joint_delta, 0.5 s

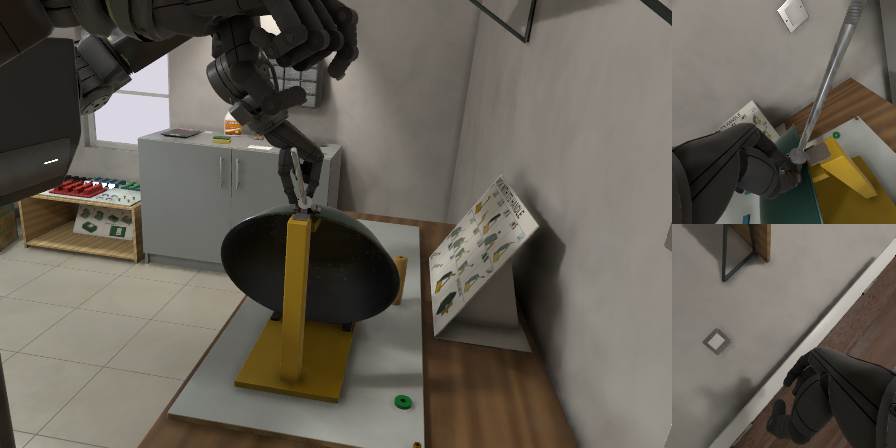R joints 73 59 -42 114 40 -69 45, 601 -282 508, 64 0 -77, 77 0 64, 10, tips 14 23 90, 14 56 92, 5 36 62, -9 34 55, -18 33 50. L joints 132 25 -129 116 79 -64 105, 510 97 317, -1 0 -100, -96 -26 1, 0, tips 12 -31 105, 13 -48 106, 6 -37 54, -8 -33 50, -18 -33 45. Torso joints 786. Base. Camera 661 -631 538, -12 94 -33, 99 15 8

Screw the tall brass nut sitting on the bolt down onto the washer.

R500500500499499501500500t500500500i500500500m500500499r500500500l500500499 L452608546525437587263500t501487495i502512496m500499498r499498498l500498498 B500500500
